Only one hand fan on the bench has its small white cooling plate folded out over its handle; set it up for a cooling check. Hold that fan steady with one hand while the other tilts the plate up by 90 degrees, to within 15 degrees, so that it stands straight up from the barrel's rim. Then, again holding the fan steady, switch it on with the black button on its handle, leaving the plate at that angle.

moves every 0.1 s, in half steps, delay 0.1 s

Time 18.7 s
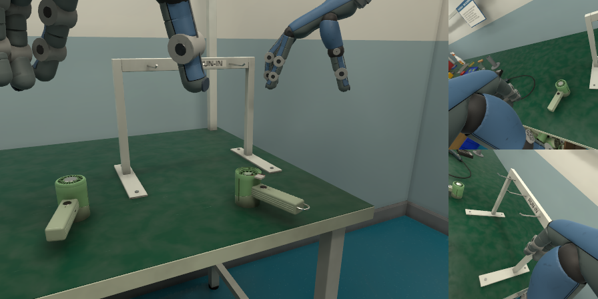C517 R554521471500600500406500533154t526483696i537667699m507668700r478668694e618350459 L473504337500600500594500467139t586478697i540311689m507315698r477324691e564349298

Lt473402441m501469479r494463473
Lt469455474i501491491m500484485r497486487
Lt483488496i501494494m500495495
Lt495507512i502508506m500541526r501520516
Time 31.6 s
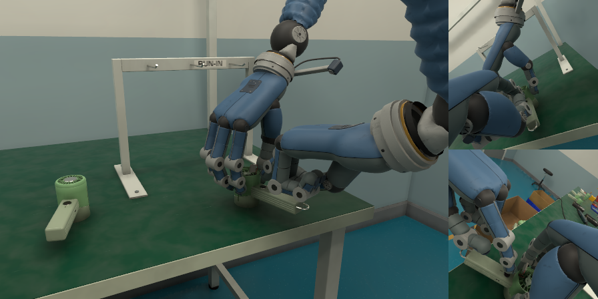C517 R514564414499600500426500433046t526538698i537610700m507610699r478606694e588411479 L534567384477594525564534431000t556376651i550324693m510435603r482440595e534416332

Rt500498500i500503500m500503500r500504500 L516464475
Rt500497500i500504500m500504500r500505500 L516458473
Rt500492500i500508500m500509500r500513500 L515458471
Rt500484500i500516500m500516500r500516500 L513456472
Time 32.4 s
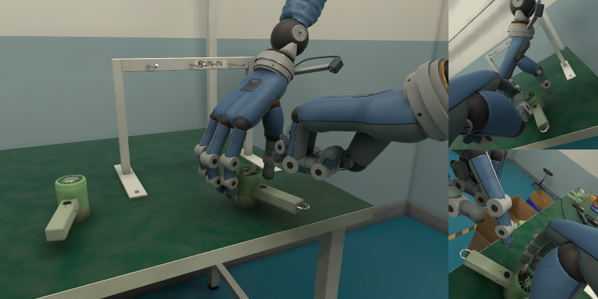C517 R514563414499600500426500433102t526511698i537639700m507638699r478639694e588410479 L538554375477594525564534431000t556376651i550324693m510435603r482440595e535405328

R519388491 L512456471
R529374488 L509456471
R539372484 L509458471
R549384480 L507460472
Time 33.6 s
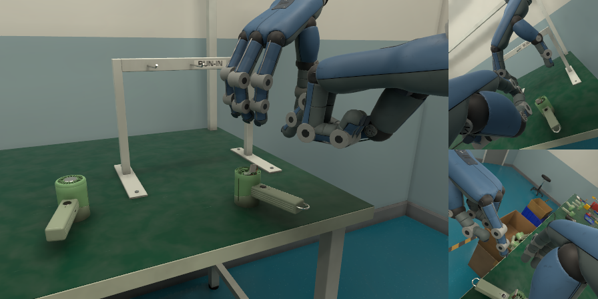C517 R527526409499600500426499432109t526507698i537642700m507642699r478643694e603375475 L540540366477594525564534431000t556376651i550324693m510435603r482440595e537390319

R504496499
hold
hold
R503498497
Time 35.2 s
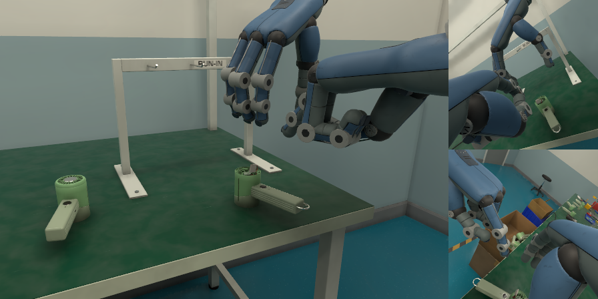C517 R528526409499600500426499432109t526507698i537642700m507642699r478643694e604375475 L540540366477594525564534431000t556376651i550324693m510435603r482440595e537390319

hold
hold
hold
hold
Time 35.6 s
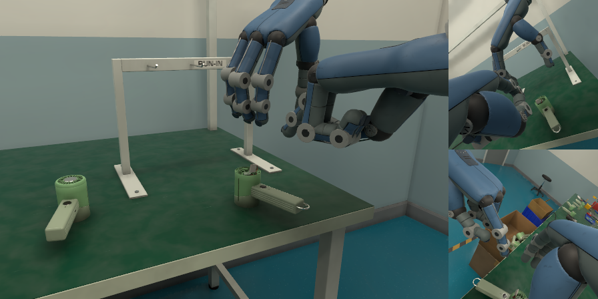C517 R528526409499600500426499432109t526507698i537642700m507642699r478643694e604375475 L540540366477594525564534431000t556376651i550324693m510435603r482440595e537390319

hold
hold
hold
hold
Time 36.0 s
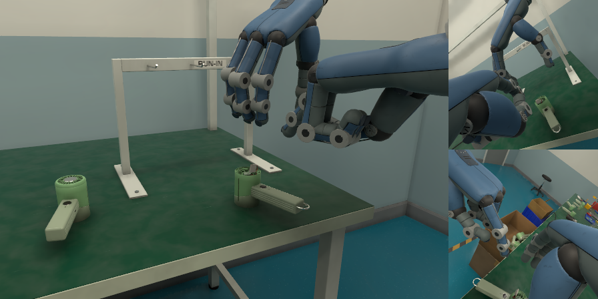C517 R528526409499600500426499432109t526507698i537642700m507642699r478643694e604375475 L540540366477594525564534431000t556376651i550324693m510435603r482440595e537390319

hold
hold
hold
hold
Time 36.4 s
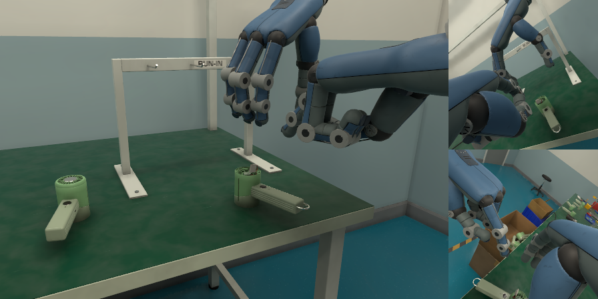C517 R528526409499600500426499432109t526507698i537642700m507642699r478643694e604375475 L540540366477594525564534431000t556376651i550324693m510435603r482440595e537390319

hold
hold
hold
hold
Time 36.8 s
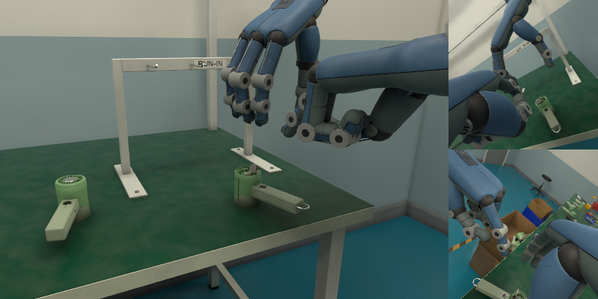C517 R528526409499600500426499432109t526507698i537642700m507642699r478643694e604375475 L540540366477594525564534431000t556376651i550324693m510435603r482440595e537390319

hold
hold
hold
hold
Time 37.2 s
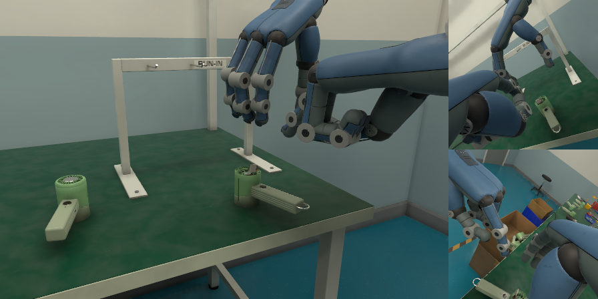C517 R528526409499600500426499432109t526507698i537642700m507642699r478643694e604375475 L540540366477594525564534431000t556376651i550324693m510435603r482440595e537390319

hold
hold
hold
hold
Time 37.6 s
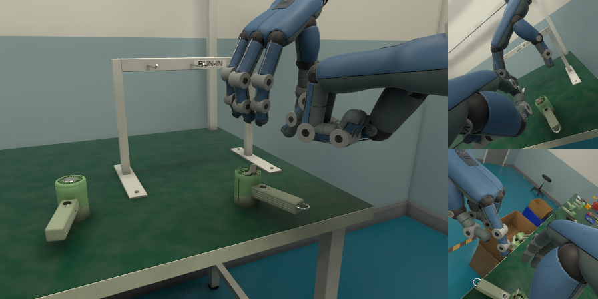C517 R528526409499600500426499432109t526507698i537642700m507642699r478643694e604375475 L540540366477594525564534431000t556376651i550324693m510435603r482440595e537390319

hold
hold
hold
hold
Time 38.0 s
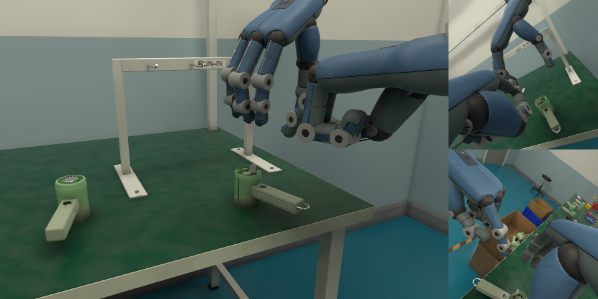C517 R528526409499600500426499432109t526507698i537642700m507642699r478643694e604375475 L540540366477594525564534431000t556376651i550324693m510435603r482440595e537390319

hold
hold
hold
hold
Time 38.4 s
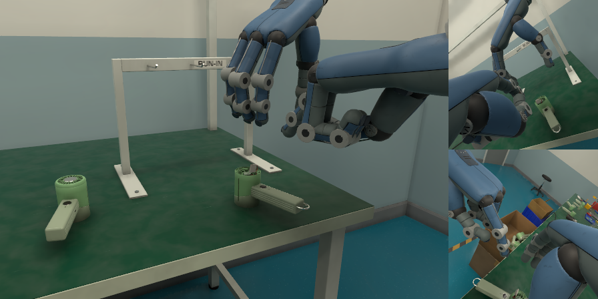C517 R528526409499600500426499432109t526507698i537642700m507642699r478643694e604375475 L540540366477594525564534431000t556376651i550324693m510435603r482440595e537390319

hold
hold
hold
hold
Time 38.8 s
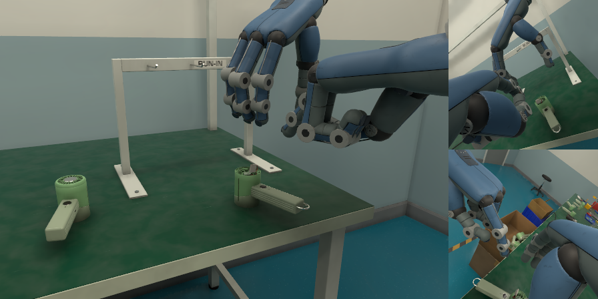C517 R528526409499600500426499432109t526507698i537642700m507642699r478643694e604375475 L540540366477594525564534431000t556376651i550324693m510435603r482440595e537390319

hold
hold
hold
hold
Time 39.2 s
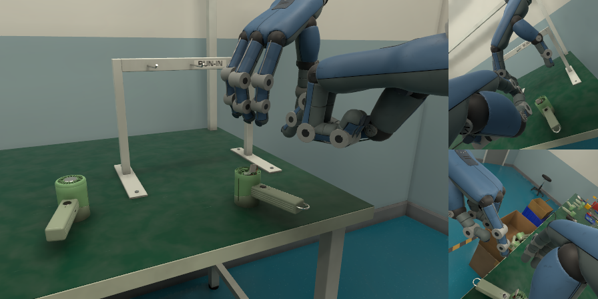C517 R528526409499600500426499432109t526507698i537642700m507642699r478643694e604375475 L540540366477594525564534431000t556376651i550324693m510435603r482440595e537390319

done
